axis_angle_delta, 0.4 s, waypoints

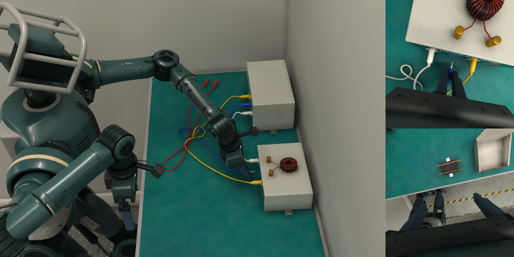R 281 -307 357, 0 0 -100, 0 -100 0, 110. L 583 84 49, 34 0 -94, -1 -100 0, 11. Base. Camera 491 -1168 1344, -4 75 -66, 100 -1 -8

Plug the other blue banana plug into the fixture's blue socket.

right position: 0.0 0.0 0.0
left position: 1.9 0.0 0.1; gripper: 0.0
base: 0.0 0.0 0.0
